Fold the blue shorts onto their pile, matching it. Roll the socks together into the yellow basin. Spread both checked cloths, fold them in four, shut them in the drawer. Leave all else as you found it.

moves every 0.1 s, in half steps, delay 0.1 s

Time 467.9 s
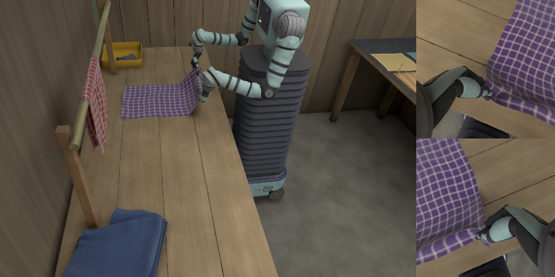C541 R494748690526562426455576547000t514531605i518542605m504536604e563714739 L504748621503563578529425559000t514460605i519455606m504464604e584714589

R530532508502500496500 L531532506501500494500
R530530508500500496500 L531530506
R532530508501500494500 L531530506500500496500
R532530508 L532528504500500496500
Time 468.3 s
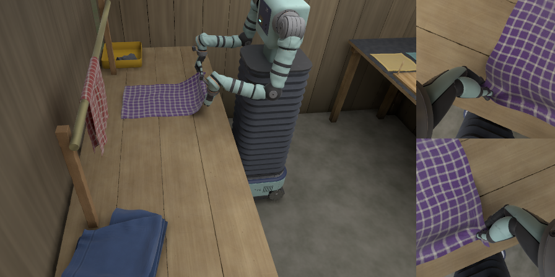C541 R501755691528561426458577548000t514531605i518542605m504536604e568715740 L511755622505562578527424559000t514460604i519455606m504464604e590716590

R532528508502500496500 L532528504
R532526508 L533528502501500498500
R535526508 L533526502
R534526509 L535526503
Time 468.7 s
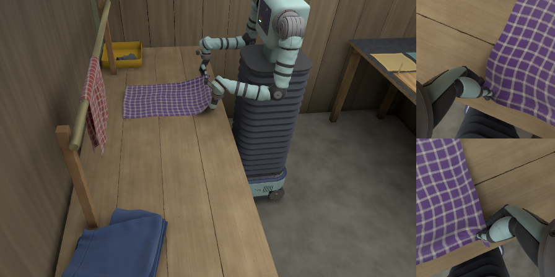C541 R508761693529561427459577548000t514531605i518542605m504536604e575716741 L518761623505561579525423558000t514460605i519455606m504464604e596716591

R526520507e530502499 L529520502
R519514506 L520514502
L512508500
hold
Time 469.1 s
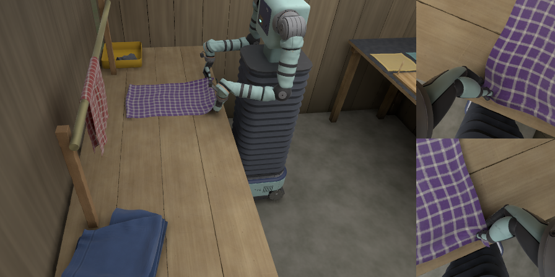C541 R512764694529561427459577548000t514531605i518542605m504536604e580716741 L523764624505561579526423558000t514460605i519455606m504464604e601716591

R499500502
L499500497
hold
Lt505464477i494528484m501510493
Rt503529485i498484491m500498497 Lt502475486i496520490m500502496
Rt500506496i499503499m499513501 L499500497t499501498i499502497m500487501
R498498504t499489499i500516501m500522502 Lt499519501i499488500m499480503
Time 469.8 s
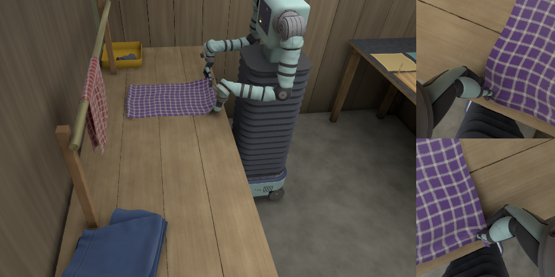C541 R513764694529561427459577548000t513532605i518543605m503537603e580716741 L523764624506561579526423558000t514460604i519455606m503464603e601716591

Rt499486500i500518500m500519502 Lt499518500i498484499m500479502
Rt499485501m501514501 Lt499522499i498485499m502481500
R498500499t500493500i500506499m500506500 Lt500510499i499493499m501492499
Rt500498500i500501500 Lt500504500i500499500m501498500
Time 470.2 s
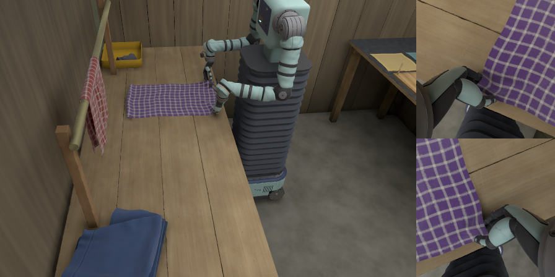C541 R512764694529562427459577549027t512519604i518560605m503559605e580716741 L523764623506561579525423558028t513480604i518439605m503440605e601716591

hold
hold
Li500501500
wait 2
R499500502
L499500497
